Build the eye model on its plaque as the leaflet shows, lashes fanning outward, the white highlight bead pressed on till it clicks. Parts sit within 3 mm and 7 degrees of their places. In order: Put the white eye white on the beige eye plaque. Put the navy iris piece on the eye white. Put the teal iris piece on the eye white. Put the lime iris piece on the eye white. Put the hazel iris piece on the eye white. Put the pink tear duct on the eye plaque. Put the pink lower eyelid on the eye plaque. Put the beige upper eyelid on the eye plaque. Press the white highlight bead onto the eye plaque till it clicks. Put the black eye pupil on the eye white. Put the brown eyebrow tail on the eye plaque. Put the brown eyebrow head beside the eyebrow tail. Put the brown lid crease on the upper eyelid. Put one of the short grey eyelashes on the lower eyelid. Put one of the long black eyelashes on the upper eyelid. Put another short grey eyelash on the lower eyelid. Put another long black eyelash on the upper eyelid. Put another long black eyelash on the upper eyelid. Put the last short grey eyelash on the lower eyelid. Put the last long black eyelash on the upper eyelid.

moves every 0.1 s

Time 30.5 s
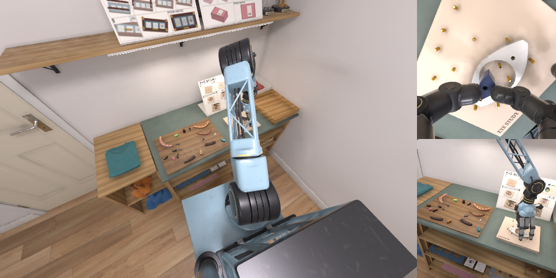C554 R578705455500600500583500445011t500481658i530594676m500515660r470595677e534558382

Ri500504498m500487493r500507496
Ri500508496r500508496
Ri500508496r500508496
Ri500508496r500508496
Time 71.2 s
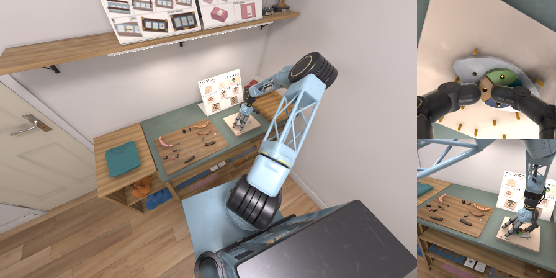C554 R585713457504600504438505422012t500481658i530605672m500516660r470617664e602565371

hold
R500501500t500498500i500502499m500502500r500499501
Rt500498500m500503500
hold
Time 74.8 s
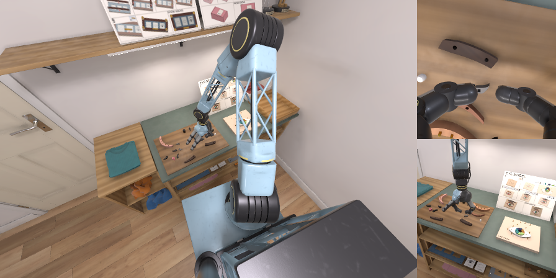C554 R497706401502600502419503442022t500477658i530624657m500522661r470625657e539535366

R444500463499504501500
R443500464499505501500
R443500464499505501500
R444500464499504501500e459501490
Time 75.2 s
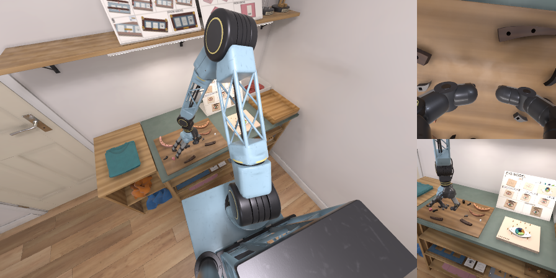C554 R475706386501600501415502447022t500477658i530624657m500522661r470625657e520534361

R445500464499504501500e460502489
R447500465499505501500e462502488
R451500468500504501500e465503487
R461502475500503501500e471504490
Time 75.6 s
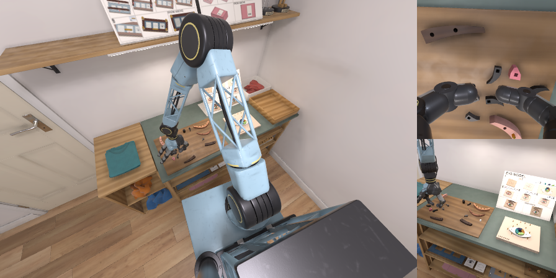C554 R453706372501600500412501453022t500477658i530624657m500522661r470625657e505535356

R473505482500502501500
R485507490
R493508496
R498505499
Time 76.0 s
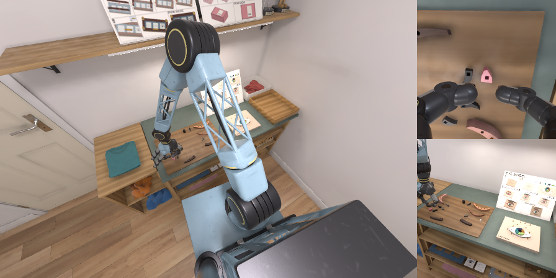C554 R445709367500600500411500454022t500477658i530624657m500522661r470625657e497537354

hold
hold
hold
hold
R500502501
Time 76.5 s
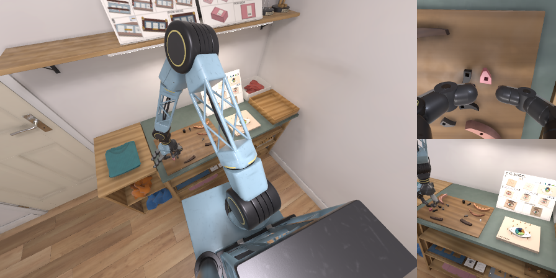C554 R445710367500600500411500454022t500477658i530624657m500522661r470625657e497537354

R501504501500501500500
R501509501
R501512501
R500515501
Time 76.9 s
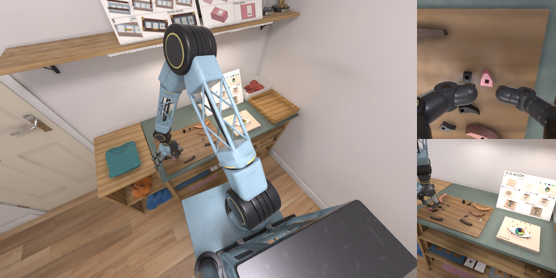C554 R445713368500600500411500455022t500477658i530624657m500522661r470625657e495540355

R500514501
R500511500
R500506500500500500500
hold
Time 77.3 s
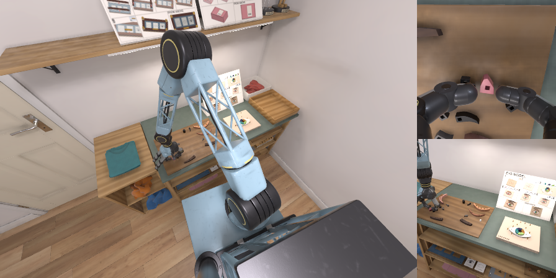C554 R445717368500600500411500455022t500477658i530624657m500522661r470625657e492543357

hold
Rt500501500m500498499
R500501499t500505500m500494499
hold
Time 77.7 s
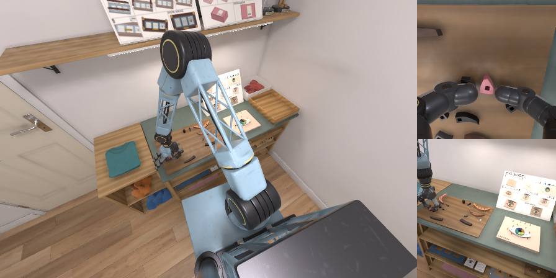C554 R445717368500600500411500455019t500478657i530624657m500520660r470625657e492543357

R500500499m500495500
R500499500t500503500m500495500
Rt500499500i500499501m500497499r500499501
R500497500t500501498i500495505m500496497r500495505
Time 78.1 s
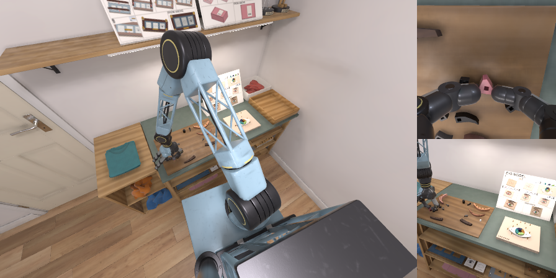C554 R445717367500600500411500455012t500481658i530624657m500516661r470625657e492543357

R500493500i500493506r500493506
R501484501t500504498i500493506m500495498r500493506
R502476502t500504499i500495504r500494504
R507472505500502500500t500505499i500493505m500494498r500493505
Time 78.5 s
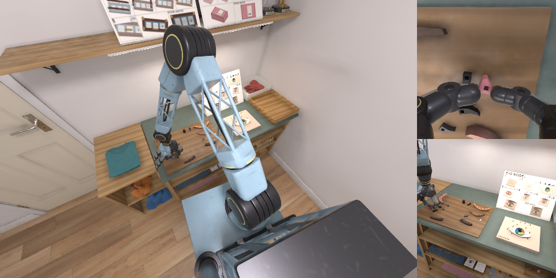C554 R446713368500600500411500455011t500480657i530618663m500515659r470618663e496539355

R515474509500505500500t500505498i500494505m500493497r500492506
R526482517500509500500i500493505m500492496r500492505
R537491524499513500500t500506497i500494504m500491496r500492505
R547498530499516500500m500490495r500493504
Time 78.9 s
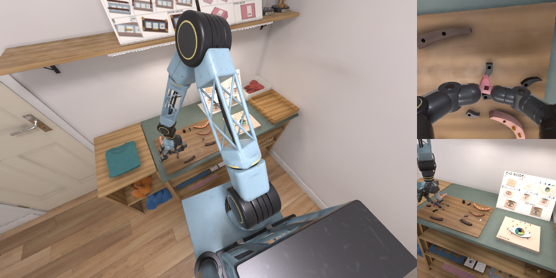C554 R455704374500600500406500465011t500481658i530609669m500515660r470607670e506533355

R553499534500518500500i500495503r500492504
R555499535500519499500i500495503r500493504
R555500535500519499500i500495503r500493503
R555501536500519500500
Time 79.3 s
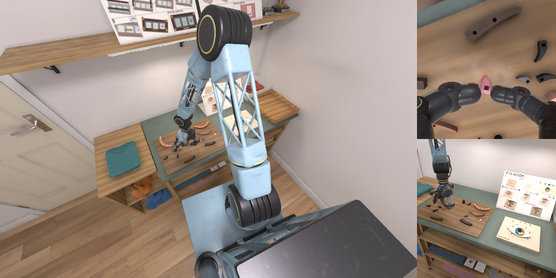C554 R476704387500600500400500491011t500481658i530604673m500515660r470599675e520531358

R556500535500519500500i500497501r500496502
R556500535500519499500
R555500536500519499500i500497501
R554500536500519500500i500496502
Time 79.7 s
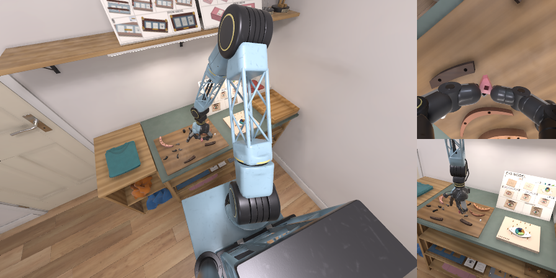C554 R499704402500600500402500517011t500481658i530600674m500515660r470595676e534532362

R556500535501518500500i500495502
R556500535501518499500
R555500535500519499500e534508507
R555500536500519500500e535509507
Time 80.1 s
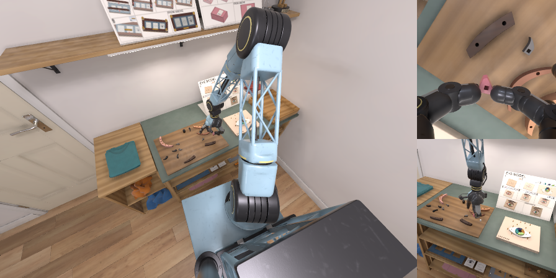C554 R521704416500600500409500542011t500481658i530595676m500515660r470595676e548534365

R556500535500519500500e533510507
R555499535501519500500
R554500535501519499500
R555501535501518499500
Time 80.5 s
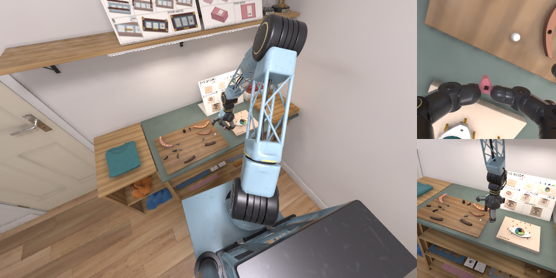C554 R543704430500600500424500565011t500481658i530595676m500515660r470595676e560539368

R552500534500517500500
R545500528500515500500
R537502523501513500500
R524508515501509499500
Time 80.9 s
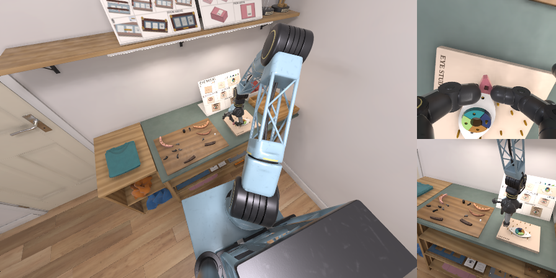C554 R562704442500600500440500580011t500481658i530595676m500515660r470595676e568544371

R514513509
R505513504500502500500
R502510501
R500505500
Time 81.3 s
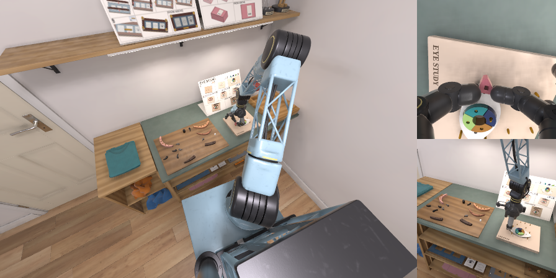C554 R566709444500600499444500583011t500481658i530595676m500515660r470595676e570548374

hold
hold
hold
Rt500507496i500506497r500507497
Ri500507497
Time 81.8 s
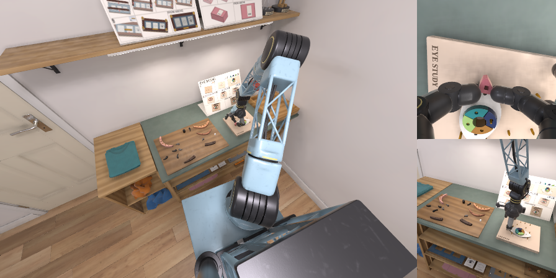C554 R565709444500600500444500583011t500481658i530596675m500515660r470596676e570549374

Ri500507497r500507497
Ri500507496r500507496
Ri500506496r500506496
Ri500506496r500506496
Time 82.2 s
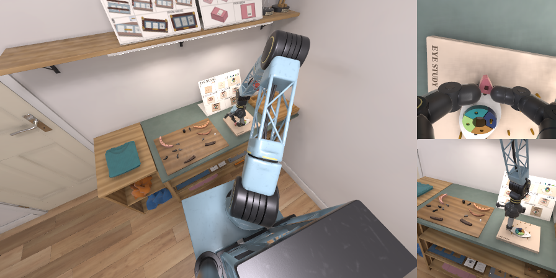C554 R565709444500600500444500583011t500481658i530605671m500515660r470605671e570549374

Ri500506496r500506496
Ri500506496r500506496
hold
hold
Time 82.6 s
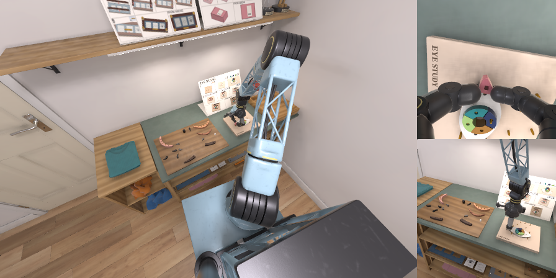C554 R565709444500600500444500583011t500481658i530612666m500515660r470612667e570549374

R500500500500499501500
R501500500499497503500
R502501500498496505500
R502501500498496506500
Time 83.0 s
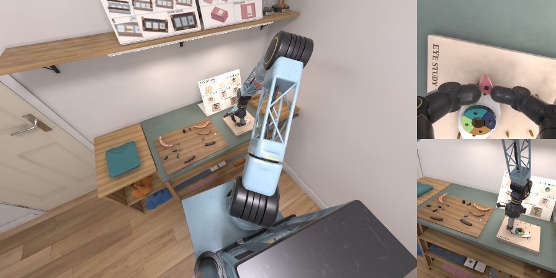C554 R566709444497600499441499581011t500481658i530613666m500515660r470613666e574550374

R502502500499497505500
R501501500499498504500
R500502500499499503500
R500504500
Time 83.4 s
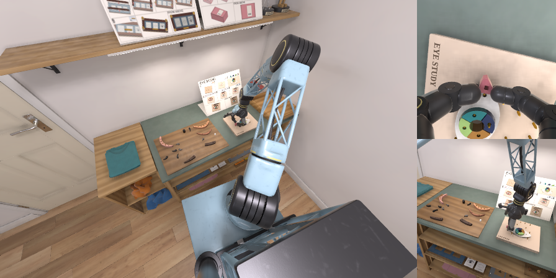C554 R566710444491600496438497579011t500481658i530613666m500515660r470613666e580552373

R500505500
R500505500
R500504500
R500504500
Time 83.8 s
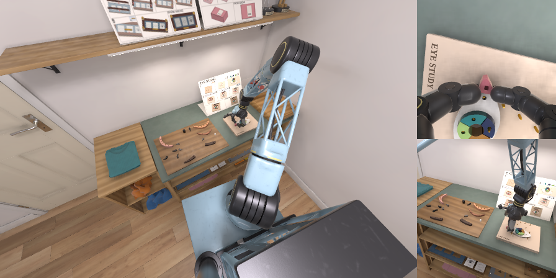C554 R566712444490599496438497579011t500481658i530613666m500515660r470613666e581554374

R500504500
R500505500
hold
hold
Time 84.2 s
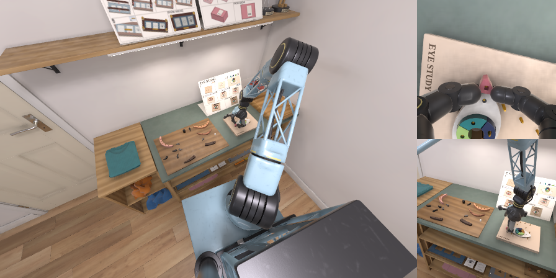C554 R566714444490599496438497579011t500481658i530613666m500515660r470613666e581555375

hold
hold
Rt500504498i500503498m500495498r500503498
Rt500500501i500501500m500499500r500501500
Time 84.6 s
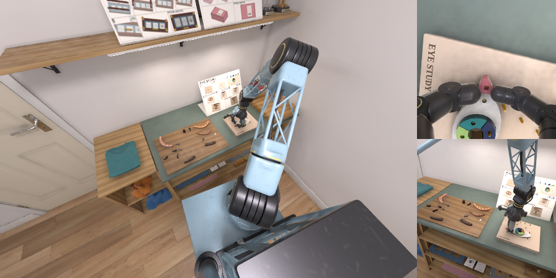C554 R566714444490599496438497579011t500481658i530613666m500515660r470613666e581555375

Rt500499500i500499500m500501500r500499500
Ri500498501
Rt500498500m500502500
Rt500496500i500506496m500505500r500506496
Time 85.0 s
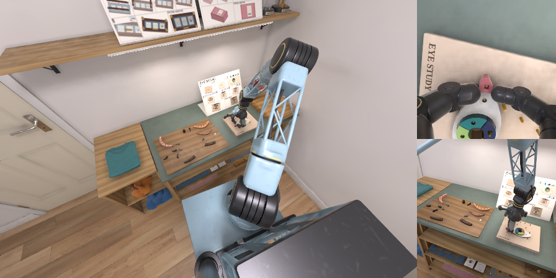C554 R566714444490599496438497579013t500480658i530612666m500516660r470612666e581555375

Rt500496500i500508495m500506500r500508494
Ri500508494r500509493
Ri500506495m500502500r500507495
Ri500504496r500505496
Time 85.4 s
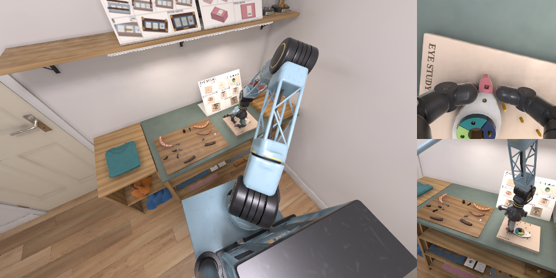C554 R566714444490599496438497579022t500477658i530621660m500522660r470622659e581555375

R500499500
R500496500i500502499
R500489499
R499482499
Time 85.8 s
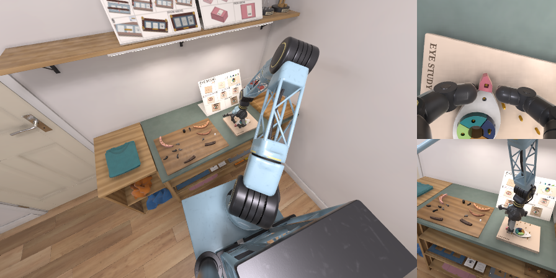C554 R566712444490599496438497579022t500476658i530625657m500522660r470624657e581554374

R493481498500502500500
R484486495500504500500
R471493491500507499500
R460497487500511499500
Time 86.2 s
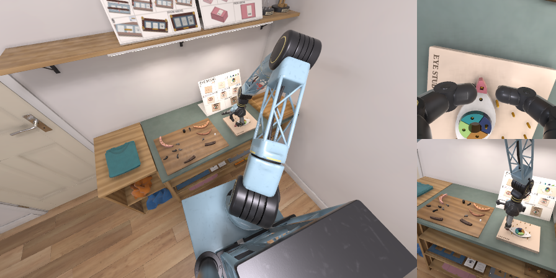C554 R562706443490599497441497581022t500476658i530625657m500522660r470624657e576548372

R448499483500514499500
R441500481500516499500
R438500480500516498500
R437500480500517498500
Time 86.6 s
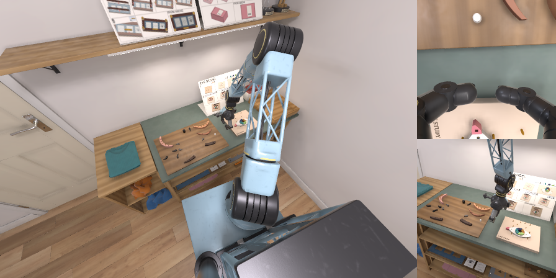C554 R538706435492600499461497592022t500476658i530625657m500522660r470624657e558542371

R437500480500517499500
R437499480500517499500
R438500480499516499500
R438500480499516499500
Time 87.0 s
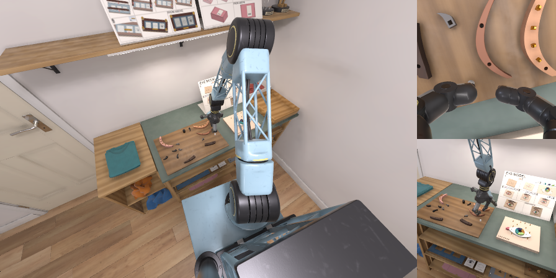C554 R513706427494600501484498599022t500476658i530625657m500522660r470624657e536539369

R440500480500516499500
R440499481500516499500
R440500481500516499500
R441500481499515499500
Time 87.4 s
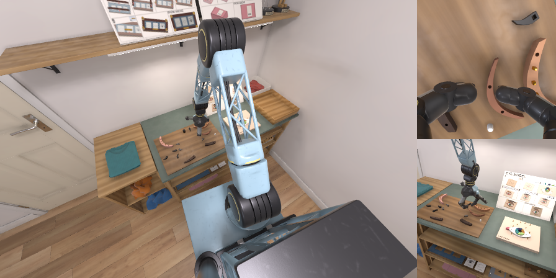C554 R489706420495600502508498600022t500476658i530625657m500522660r470624657e514538363

R440500480499515499500
R439500480499516499500e451505480
R438500481499517498500e451507478
R438500480499517498500
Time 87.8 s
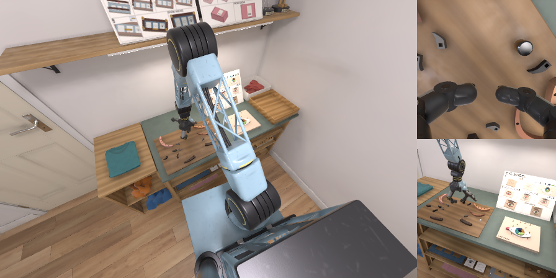C554 R465706412498600501530499595022t500476658i530625657m500522660r470624657e494540355

R437500480500517499500
R437501480500516499500
R439500481499516499500
R442500482499515500500
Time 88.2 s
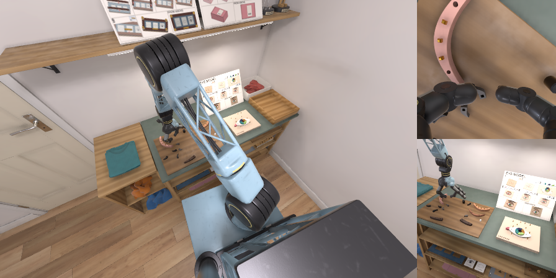C554 R439706404500600501552500586022t500476658i530625657m500522660r470624657e475544345

R449500484500514500500
R461501488500510500500
R473503491500507500500
R487506496500504500500
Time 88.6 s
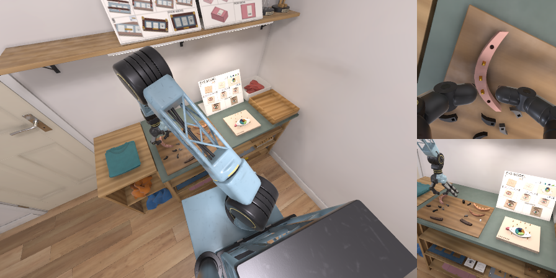C554 R423707399501600500564500577022t500476658i530625657m500522660r470624657e465549338

R494506498
hold
hold
hold
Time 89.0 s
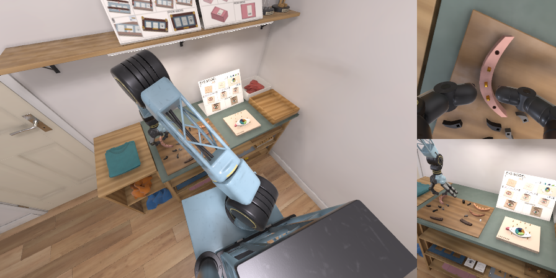C554 R421708398500600500565499576022t500476658i530625657m500522660r470624657e463550337

R501500500
hold
hold
R500501499
R500503499
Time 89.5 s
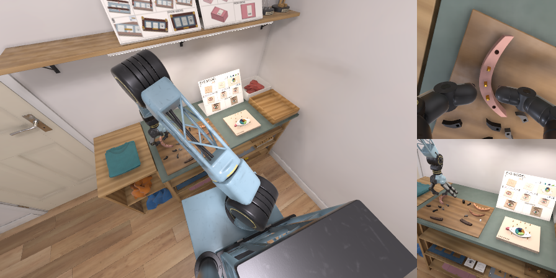C554 R421708398500600500565500576022t500476658i530625657m500522660r470624657e463550337

R500508498
R501512498
R501514498
R501513499
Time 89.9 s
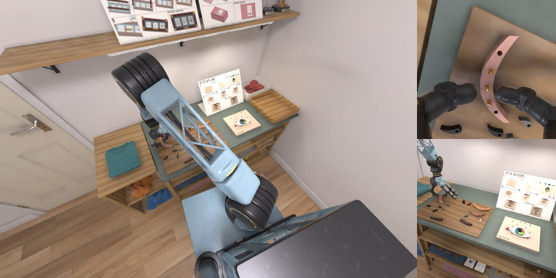C554 R421712397500600500565500576022t500476658i530625657m500522660r470624657e462553339

R500510500
R500506501
hold
R500500500
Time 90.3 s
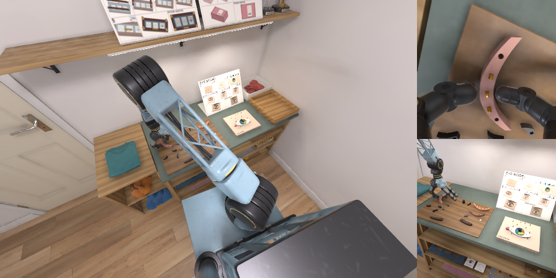C554 R421715397500600500565500576022t500476658i530625657m500522660r470624657e461555340

hold
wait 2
Rt500504500m500496500
R501500501t500505500m500495500
Rt500505500m500495500
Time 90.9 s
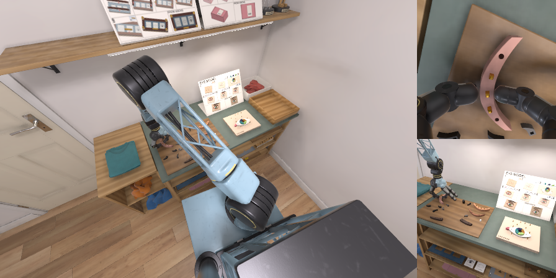C554 R421715397500600500565500576017t500479658i530625657m500519660r470624657e461555340

Rt500504500m500495500
R500499500t500499500m500499500
Rt500501498i500499501m500495497r500498502
R500499500i500497503r500494505
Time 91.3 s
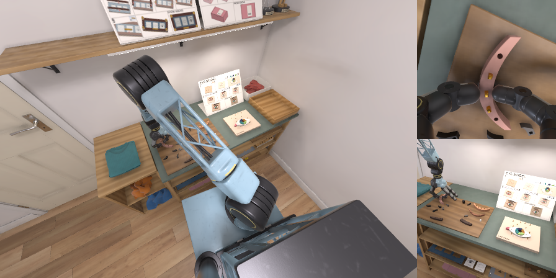C554 R421715397500600500565500576013t500480658i530625657m500516660r470624657e461554340

R500498500t500503498i500495504m500494497r500493505
R500496500i500495504m500495498r500495504
R501492500t500504499i500496503r500494505
R501484500t500504498i500493505m500494497r500494504
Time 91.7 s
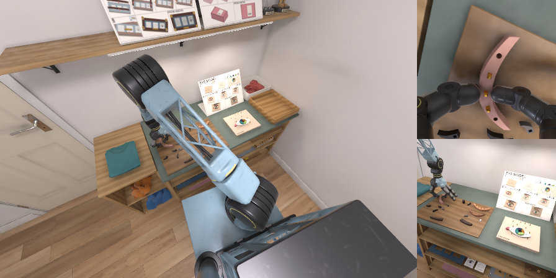C554 R421714397500600500565500576012t500480658i530619662m500516660r470617663e462553339

R502477500500499500500t500505498i500492506m500493497r500493505
R507474502500498500500i500492506m500492496r500494504
R516477504499497500500t500506498i500493505m500491496r500494504
R529485508499494500500t500506497i500495503m500490495r500494504
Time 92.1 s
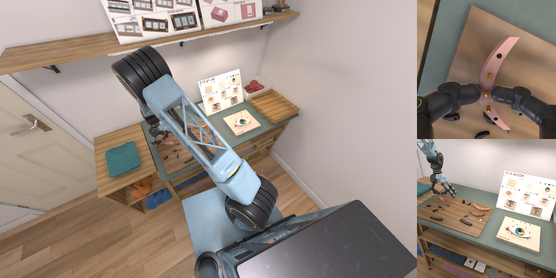C554 R424705398500600500564500577012t500480658i530610669m500516660r470609669e466547337

R541492512500492500500t500507497i500496502m500489495r500494503
R552498515500490500500t500508496i500496502m500488494r500495503
R559499516500488500500i500494503m500487494r500495502
R562500517499487500500i500493504m500486493r500494503
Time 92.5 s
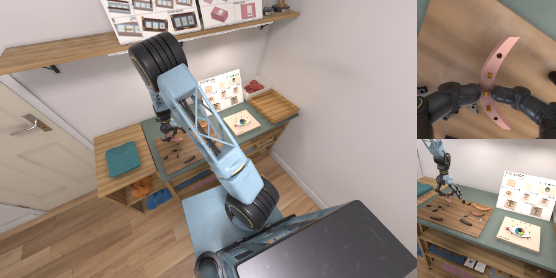C554 R443703403500600500552500585012t500481658i530604672m500516661r470602673e478541344

R563499517500488500500t500508495i500493504r500494503
R563500517500488500500i500494503m500486492
R563500517500488500500
R562499518499488499500
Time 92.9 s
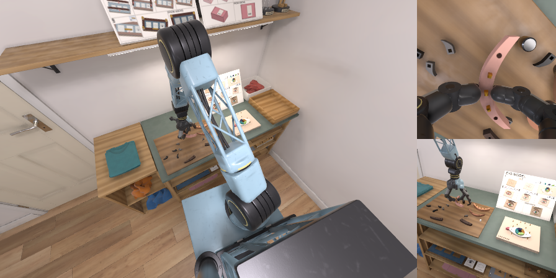C554 R468703410500600500537500593011t500481658i530596676m500515661r470596676e494537352

R562499517500488499500i500498500r500498501
R562499517500487500500
R563500517500487500500
R564500518500488500500
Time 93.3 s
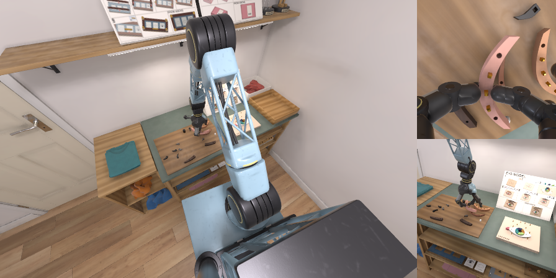C554 R494703417500600500519500598011t500481658i530594676m500515661r470595676e511535359

R562500517500488500500
R562499517500488500500
R562499518500488500500
R562500518500488500500
